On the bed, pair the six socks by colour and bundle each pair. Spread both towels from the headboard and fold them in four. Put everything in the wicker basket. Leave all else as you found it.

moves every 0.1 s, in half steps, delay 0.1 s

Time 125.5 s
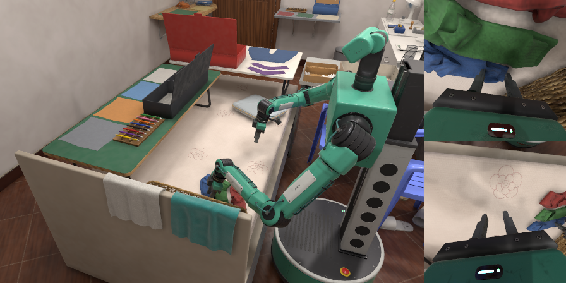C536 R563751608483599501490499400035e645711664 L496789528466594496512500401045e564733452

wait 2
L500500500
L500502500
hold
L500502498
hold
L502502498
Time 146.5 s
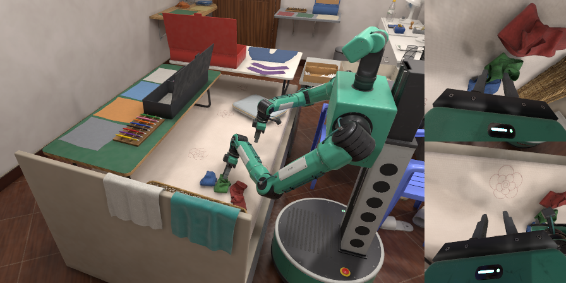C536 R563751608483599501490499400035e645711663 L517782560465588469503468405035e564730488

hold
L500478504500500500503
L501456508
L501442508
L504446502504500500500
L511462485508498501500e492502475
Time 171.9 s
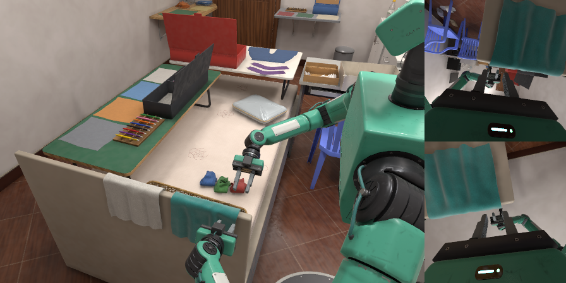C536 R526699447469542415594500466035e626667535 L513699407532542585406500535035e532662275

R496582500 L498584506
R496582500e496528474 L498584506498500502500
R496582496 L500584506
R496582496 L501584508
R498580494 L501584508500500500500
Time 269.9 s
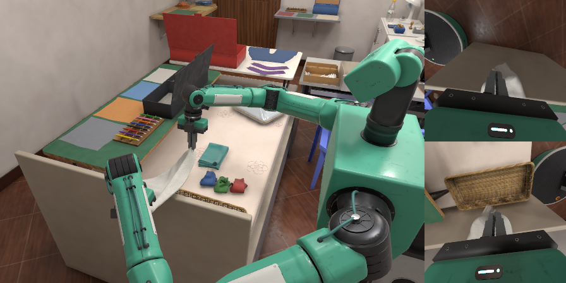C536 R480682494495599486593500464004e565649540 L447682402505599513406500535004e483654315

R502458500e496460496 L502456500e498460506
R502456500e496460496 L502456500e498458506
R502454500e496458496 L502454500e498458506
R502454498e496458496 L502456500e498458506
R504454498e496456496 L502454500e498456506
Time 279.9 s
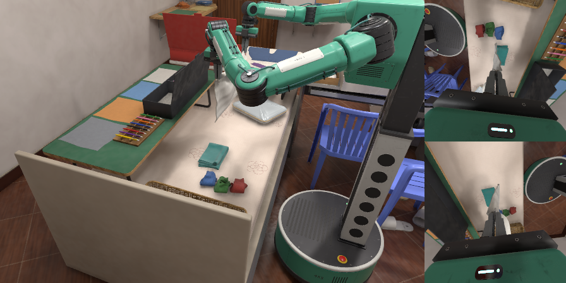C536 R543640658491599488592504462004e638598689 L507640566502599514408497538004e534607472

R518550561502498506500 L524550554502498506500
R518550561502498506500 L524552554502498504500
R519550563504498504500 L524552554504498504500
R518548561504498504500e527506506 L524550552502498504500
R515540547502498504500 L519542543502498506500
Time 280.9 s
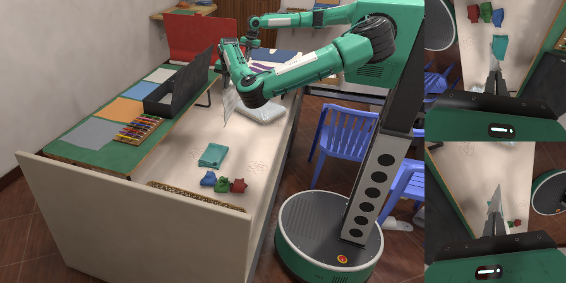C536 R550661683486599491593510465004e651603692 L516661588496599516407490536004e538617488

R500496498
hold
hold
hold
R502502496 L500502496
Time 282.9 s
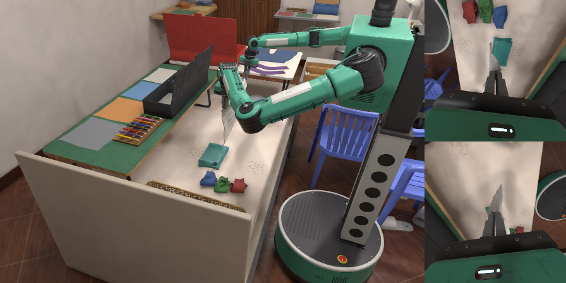C536 R550690683486599491593510465004e651631692 L516690588496599516407490536004e538645488

R500544498e494548496 L502544496e502548502
R502542498e494546498 L502540496e500544502
R502540498e496544498 L502540498e500544502
R502542498e494546498 L502542498e500544504
R502542498e494546496 L502544498e500544504
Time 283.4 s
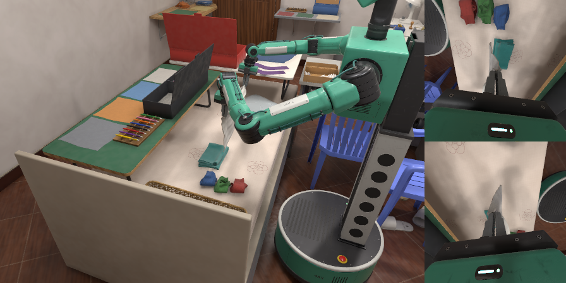C536 R550702683485599491593510465004e651642692 L516701588496599516407490536004e538656488

R502538498e494544498 L500538498e500542502
R500538498e494544498 L500540498e500544502
R500540498e494546498 L500542498e500546502
R502544498e494548498 L502544498e500546502
R502542498e496548498 L502542498e500546502
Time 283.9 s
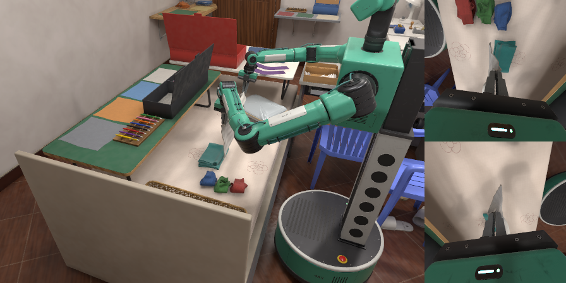C536 R550712683485599491593510465004e651654692 L516712588496599516407490536004e538668488

R502542498e496548498 L502542498e500546502
R502540498e494548498 L500540496e500546502
R502534498e494544498 L500534498e498542502
R500522498e494534498 L500524498e498532502
R500512498e494522498 L502514498e500520502
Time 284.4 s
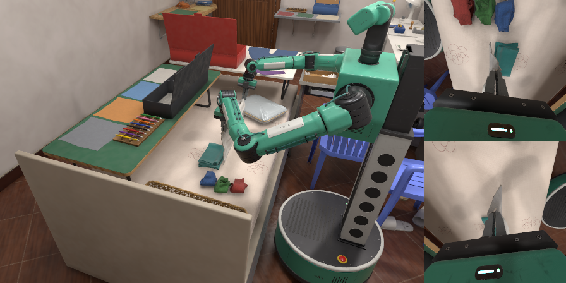C536 R550724683486599491593510465004e651666692 L516724588496599516407490536004e537679488

L502506498
hold
hold
hold
hold
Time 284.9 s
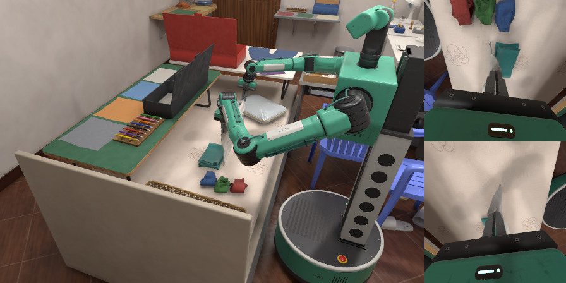C536 R550726683485599491593510465004e651668692 L516726588496599516407490536004e537682488

hold
hold
hold
hold
hold
R494510500 L494510500502500502500
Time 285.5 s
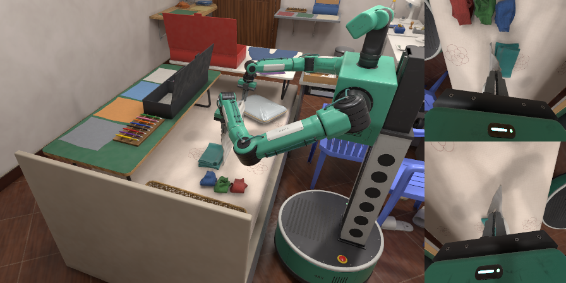C536 R550726683485599491593510465004e651668692 L516726588496599516407490536004e537682488

R488522503502500502500 L486522503502500504500
R486536503504502504500 L484536503502500506500
R488544503504502506500 L488544503502500506500
R502548498 L502548498
R518546493502500502500 L516546493
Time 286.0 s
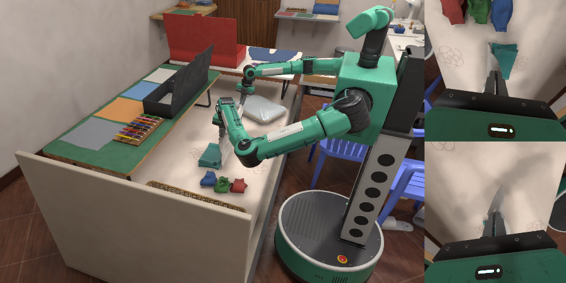C536 R547735683483598493592513464004e649671691 L513734589493598518407487535004e539684489

R529542488 L529544486
R537542483 L537542483
R539540483 L539542483
R539540485500500498500 L537540483
R539538483 L537540483500500498500
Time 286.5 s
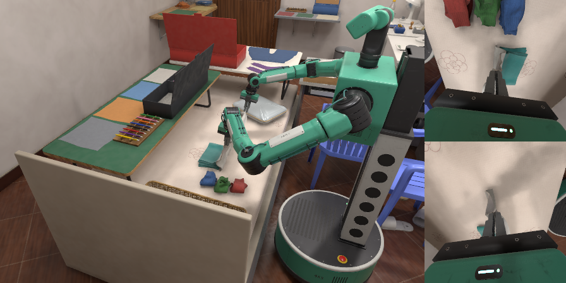C536 R555746681483598494592514464004e656675691 L521746586492598518408486536004e542691485

R537538483500500498500 L537540483
R539538483500500498500 L539538485500500498500
R539536483 L539538483500500498500
R541536483498500498500e520504503 L539538483500500498500
R541536483 L539538481498500498500
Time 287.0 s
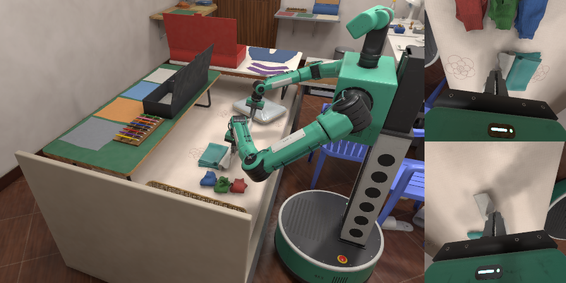C536 R564756677485599493593512464004e662678691 L530756583494598518407488536004e546697481

R539536483500500498500 L539536483
R541536481500500498500 L541536483500500496500
R541536483498500496500 L541536483500500496500
R541534483 L541536483e513514489
R541534483500500496500 L541534483500500498500
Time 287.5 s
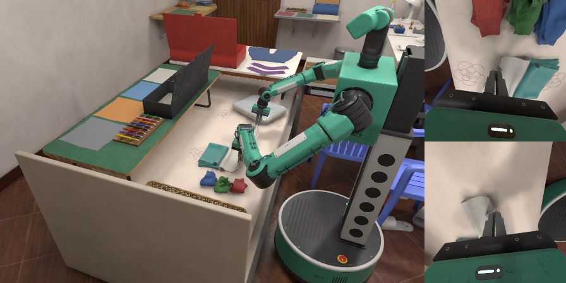C536 R575767673487599491593509464004e668680691 L541767578496599516407491536004e550702477

R543534483500500496500 L543534483500500496500
R543534481 L543536481498500496500
R543532481498500498500 L543534481498500496500
R547530481498500496500 L545532481498500496500
R549528480498500494500 L549528480500500496500
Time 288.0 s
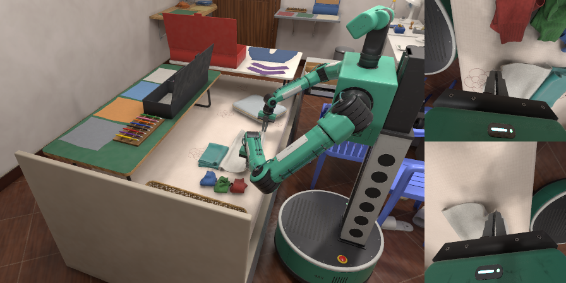C536 R586776668490599490593506464004e674682691 L552776574499599515407494536004e555706474

R553526478498500494500 L553526478500500494500
R553524478498500494500 L551526478498500494500
R539528485500500494500 L537530483498500494500
R519534491 L520534493
R502536496 L504536498500500496500
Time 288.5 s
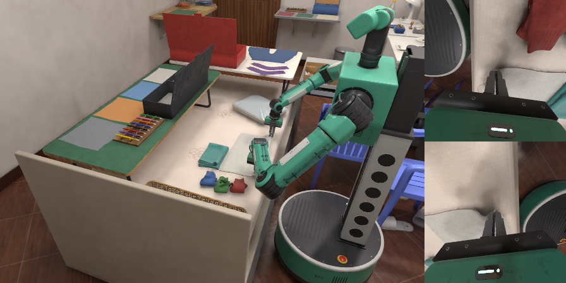C536 R598784664495599489593501464004e679683690 L563784570504599514407499536004e559711471

R494530500 L494530500
R496516500 L494518500500500500500
R500504500500500500500
hold
hold
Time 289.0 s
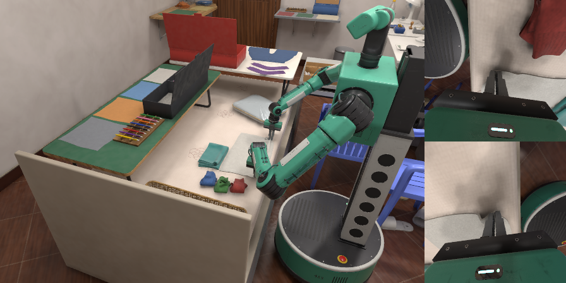C536 R597789664495599489593500464004e677686689 L563789570505599513407500536004e561712472

R504498498 L502500498
R510498495 L506500498
R514498495 L508500495
R514498495 L508500495
hold
hold
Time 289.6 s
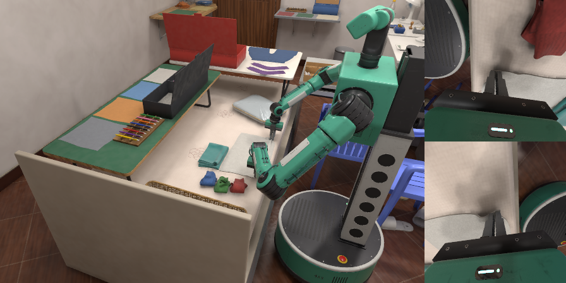C536 R599789664495599489593501464004e679685689 L563789569504599513407499536004e561713472

hold
R510500493500500498532 L512500495500500500532
R517500491 L520502493
R519500491 L521502490
R516498493 L514500493
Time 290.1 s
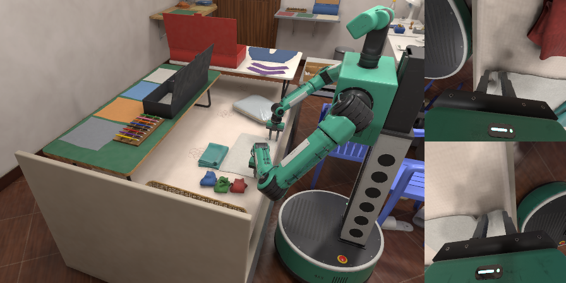C536 R602789662496599489593500464037e680685689 L566790569504599513407499536036e562713471

L508498495
hold
hold
hold
R502488498 L500490498
R502476498 L502478498
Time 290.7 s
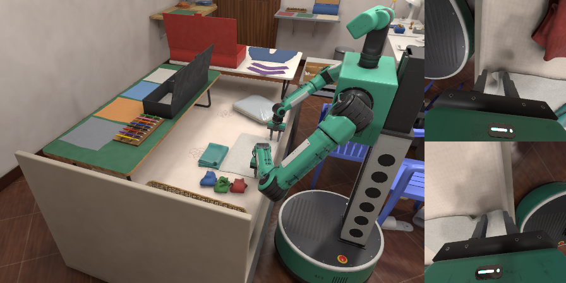C536 R603789662496599489593500464036e681685689 L568789568504599513407499536037e563714471

R502464500 L500464498
R500456498 L500456498
R502450498 L502450498
R506452498 L508452497
R506460496 L508462495e486486499
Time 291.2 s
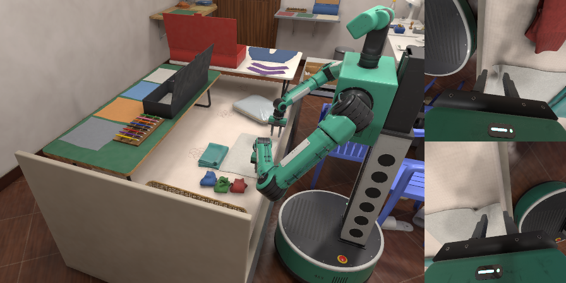C536 R603779662496599489593500464036e684680691 L568779568504599513407499536036e560711469

R506470496 L506472496
R504484496 L502484498
hold
hold
hold
hold
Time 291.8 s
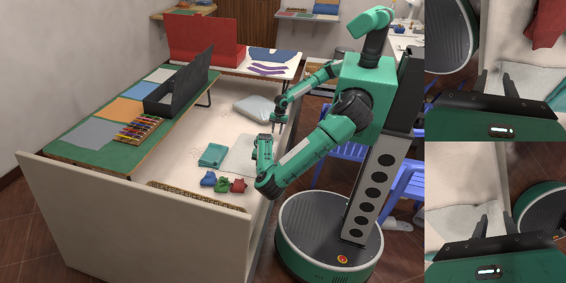C536 R604774661496599489593500464036e686677692 L569774568504599513407499536036e558709468

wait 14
R500506500500500502497 L500508500500500500497
R498516498e490504499 L496518502
R496530498498500500497 L492530505
R494536498 L490538505
R494540496 L490542505500500498500
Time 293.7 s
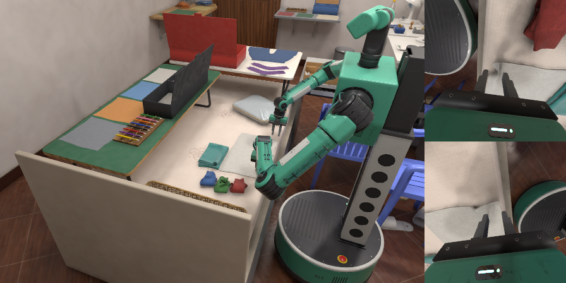C536 R604779662495599488593500464030e684678692 L567779568504599513407500536033e559710470

R494540496500498502500 L490540507
R496532498 L490534505500500500497
R498524500 L494524502
R498510498 L496512500
hold
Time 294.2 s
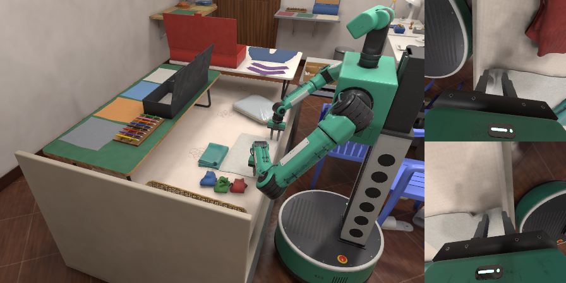C536 R602788661495599487594500465030e681683690 L565788570505599513407500536030e561712472

hold
hold
R500498500
hold
R500498498498500500500
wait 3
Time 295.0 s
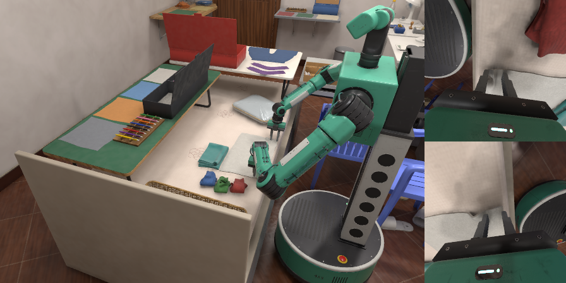C536 R602788661495599486594500465030e681684689 L565788570505599513407500536030e561712473

R502500500 L502500500
L502502500
R500502498 L502504498
R500502498 L500504498
R500504498 L500504498
R502504500 L500504500
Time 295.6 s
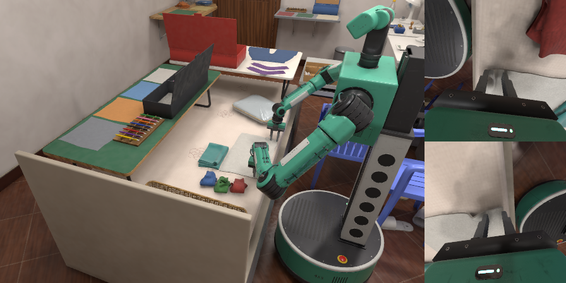C536 R602789661495599486594500465030e681684689 L565789570505599513407500536030e561713473

R502504498 L502504500
R502502498 L502504498
R502502498 L500504498
L500504498
hold
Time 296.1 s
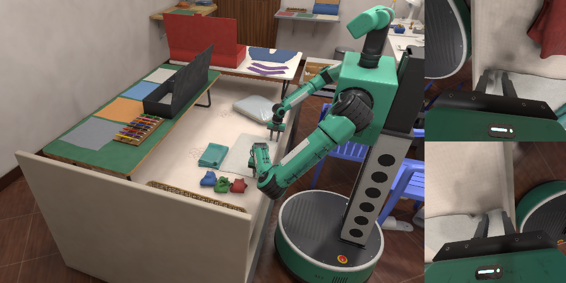C536 R602790661495599486594500465030e681685689 L565790570505599513407500536031e562713473

hold
R502502498
L500504498
hold
R502504498
hold
R502502498 L500502498
hold
L500504498
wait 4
R500502500500500500497 L500502498500500500497
hold
R500502500500500500497 L498504500
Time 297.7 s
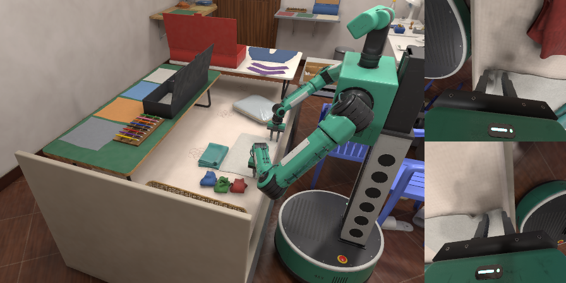C536 R602790661495599487594500465028e681685689 L565790570505599513407500536030e562713473

R498502500 L498504500500500498497
R498502500500500500497 L496502500
R496502500 L498502500500500500497
R498502500502500500497 L496504500
R496502500 L498504500500500500497
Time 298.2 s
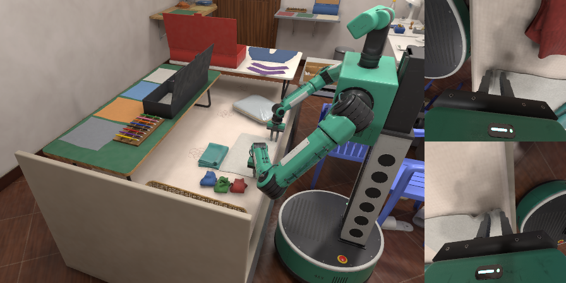C536 R602790661495599486593500465022e680685689 L564791570505599513407500536022e562713473

R496502500500500500497 L496502500
L498502500500500500497
R496502500500500500497 L496504500
L498504500502500500497
R496502500500500500497 L496502500
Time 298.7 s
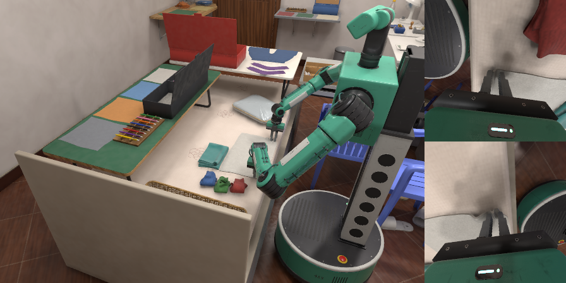C536 R601790662495599487593500464014e680685689 L564791570505599512407500536016e561713474

L496502500500500498497
R496502500500500500497
R494502500 L496504500500500500497
R496502500502500500497 L496504500
hold
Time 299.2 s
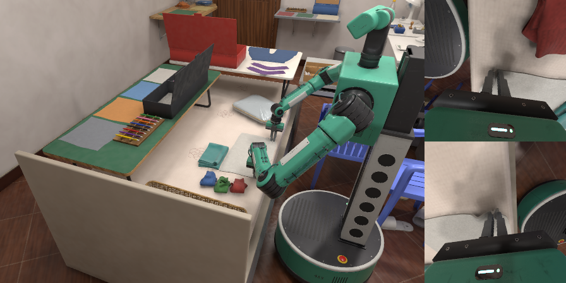C536 R600790662495599486593500464008e679685689 L563790571506599513407501536011e561713474

hold
L496504498500500500496
R500502500500500502497
hold
L498504498
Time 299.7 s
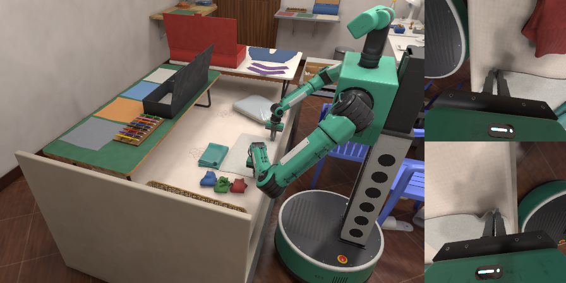C536 R600790662495599487593500464004e679686689 L563790571506599513407501536010e561713474

R500502498500500500504 L498504498502500502497
L498504498500500502497
L496504498500500502497
hold
L498506498500500500497
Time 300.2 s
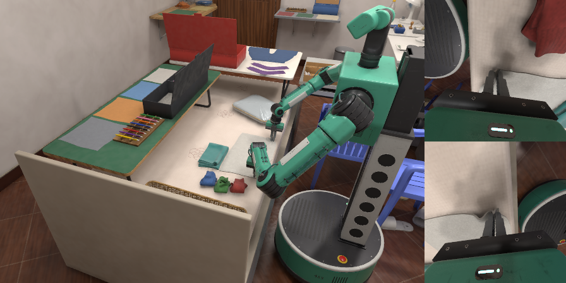C536 R600790662494599487593501464004e679685689 L563790571505599513407500536008e561713474

hold
hold
hold
R496490500502498498500 L494494498500500500500
R492478501502498494500 L490482501500500498500
R484464503501500492500 L482468503498500496500
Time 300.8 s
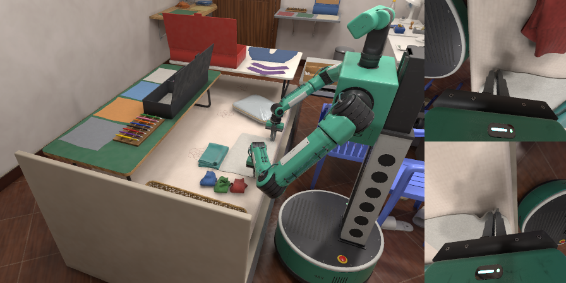C536 R600790662494599487593500464005e679685689 L563790571506599513407501536007e561713474

R478454504501500490500 L480458505497500492500
R475452508501500490500 L476454508497500492500
R473458508501498488500 L473458508497500492497
R467462512501498488500 L469462512495500490504
R461464513499500486500 L465466515495500488500
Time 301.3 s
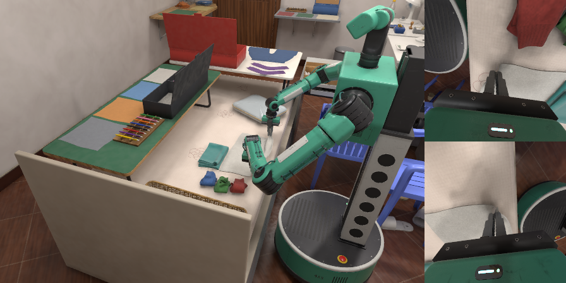C536 R594779664503599488593492465004e673683690 L557780573512599511407507536005e556709476

R457470515501500484500 L459470515495500486500
R455474517501498484500 L457474515495500486500
R453482517501498486500 L457482515495500486500
R453490517501500486500 L455492515495500488500
R451498518501500486500 L455498517497500488500
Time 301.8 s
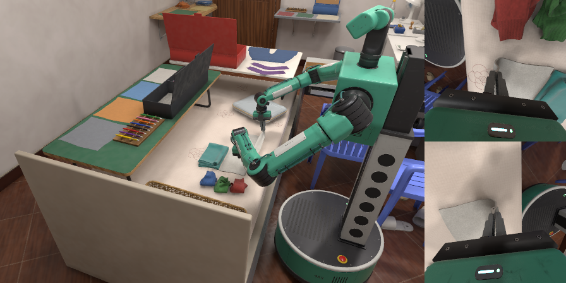C536 R583772668517598488592480466004e659684688 L547773577523597506408520535005e552704484

R449502520503498488500 L451502518497498490500
R449502520503498488500 L453504515497498490500
R453504517503498488500 L453506515499500490500
R455510515506498494500 L455510515502500496500
R457520515506498502500 L459518513
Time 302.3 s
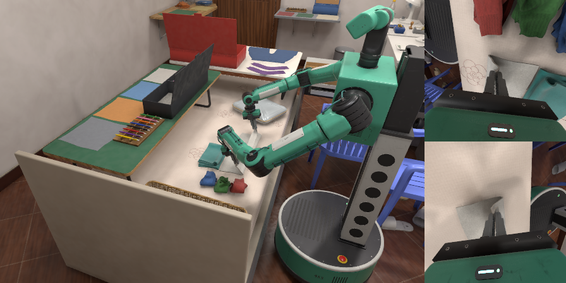C536 R570773673528595489589469466004e641686680 L534774582533594504411530534005e550701495

R461526517508498503500 L461526511504498506500
R465532517508498505500 L463532509506498506500
R469538512509498507500e462510471 L469538508507500508500
R475540512507500510500e470510474 L474540506509500509500
R483532509507500508500 L482534503509498509500
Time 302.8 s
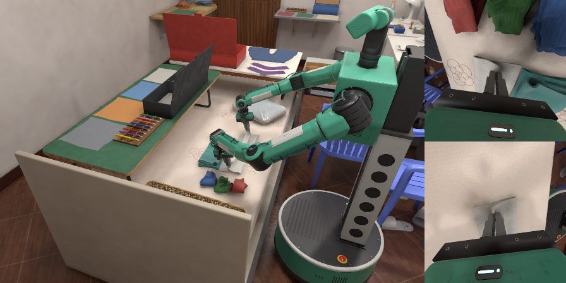C536 R560781677526596495590474466004e630689672 L524782585531595508410526535005e551701503

R488524505505500508500 L488524501506498506500
L494512500
R500504500
L500500498500500502500
hold
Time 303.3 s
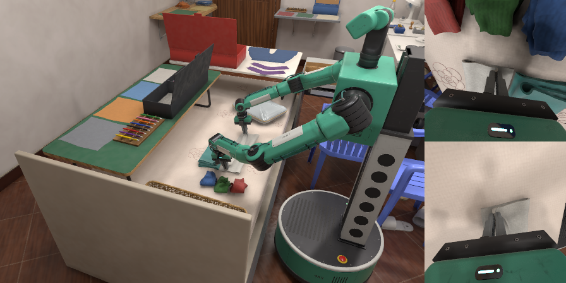C536 R557787679522598497591479465004e628691670 L521788586527596512409521535005e553703505

hold
hold
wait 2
R492496503502500504526 L492498503502500504525
R482494505505500508500 L482496505505500508500
R480492505505500510500 L482492507505500508500
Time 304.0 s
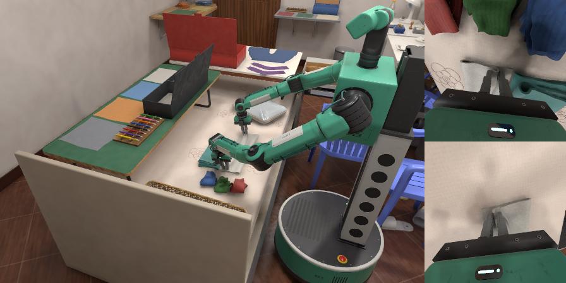C536 R556787679520598498592481465021e628691670 L520788586525596513408519535028e553703505

R486490503503500510500 L486490505505500508500
R490490503503500510500 L490490503505500510500
R492488503505500510500 L492488501503500510500
R494484502505500508500 L494484502503500508500e491490493
R494480502502500506500 L494480504502500506500
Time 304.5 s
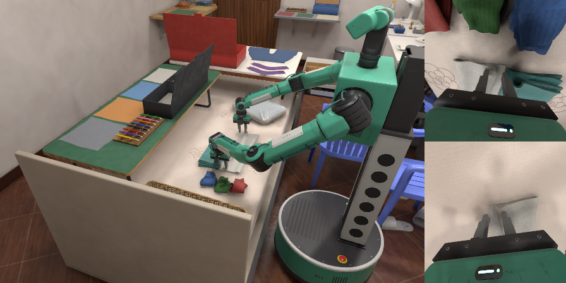C536 R552785681512599502593490465030e629690671 L517786587518597516407511536030e552702503

R494472500500500504500 L494474500502500506500
R494470500500500504500 L494470500502500504500
R498478500 L496478498
R500490498 L500490500
hold
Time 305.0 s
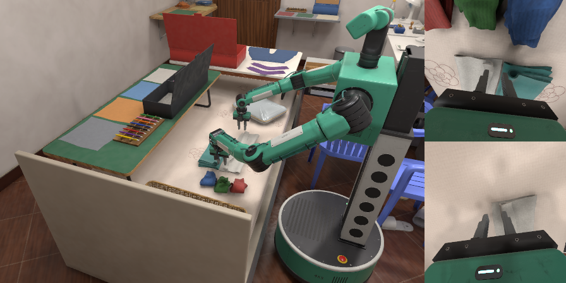C536 R551780681509600502593493465030e632688674 L515780588514598517407507536030e549700500

hold
R501496486500500502493 L511496509500500502493
R502494472498500504500 L520492521498500504500
R505492456496500504493 L531490534496500504493
R506494447494502504500 L537490541496500504500
R508496443492502507494 L541494543496500504493
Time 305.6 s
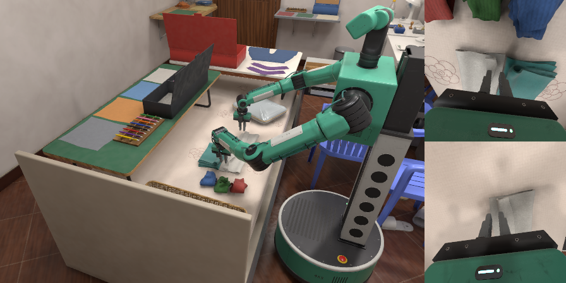C536 R551779678507600501593494465016e634688675 L517780591513598516407506536018e550700502

R508496443492502507500 L541496541496500504500
R508496447492500507497 L539496537496500506496
R510502449492500507500 L539500537496500506500
R513514453492500507497 L539514533496500506497
R513524455492500507500e510514495 L536526531496500506500
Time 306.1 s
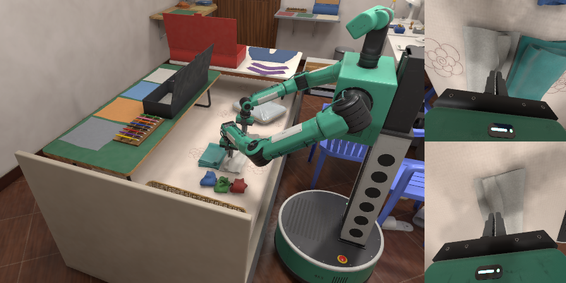C536 R553779663501600495593497464004e639691677 L528779603508599512407503535004e553701511

R511528463494500506500 L530530522496500506500
R508522475 L521524513498500504500
R505512486498500502500 L510512505
hold
hold
